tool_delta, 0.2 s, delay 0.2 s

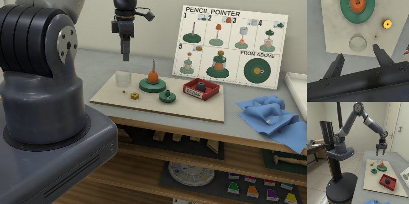R -84 321 948, 0 100 -1, 20 -1 -98, 71. Base. Camera 451, 3 47 88, 100 -5 0

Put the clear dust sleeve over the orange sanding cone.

R495498546500500501500 B500500500
